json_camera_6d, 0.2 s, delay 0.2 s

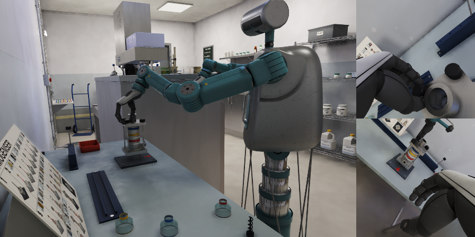R 103 -103 1331, 3 98 17, -89 10 -44, 38, tips 14 20 124, 24 73 125, 7 73 125. L -230 8 1050, 4 98 18, 83 -13 54, 22, tips 15 -28 125, 24 -64 126, 7 -65 126. Base. Camera 393, -3 -98 -18
{"right": {"position": [0.103, -0.103, 1.331], "rotation": [0.446, 0.144, -0.883, -0.895, 0.101, -0.435], "gripper": 0.038, "thumb": [0.014, 0.020, 0.124], "index": [0.024, 0.073, 0.125], "middle": [0.007, 0.073, 0.125]}, "left": {"position": [-0.230, 0.008, 1.050], "rotation": [-0.554, -0.133, 0.822, 0.832, -0.133, 0.539], "gripper": 0.022, "thumb": [0.015, -0.028, 0.125], "index": [0.024, -0.064, 0.126], "middle": [0.007, -0.065, 0.126]}, "base": [0.000, 0.000, 0.000]}

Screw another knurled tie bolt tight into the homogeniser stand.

{"right": {"position": [0.103, -0.103, 1.330], "rotation": [0.446, 0.144, -0.883, -0.895, 0.100, -0.436], "gripper": 0.038, "thumb": [0.015, 0.020, 0.124], "index": [0.024, 0.073, 0.125], "middle": [0.007, 0.073, 0.125]}, "left": {"position": [-0.229, 0.007, 1.048], "rotation": [0.131, -0.180, 0.975, 0.991, -0.004, -0.134], "gripper": 0.001, "thumb": [0.018, -0.060, 0.113], "index": [0.022, -0.048, 0.120], "middle": [0.005, -0.049, 0.119]}, "base": [0.000, 0.000, 0.000]}
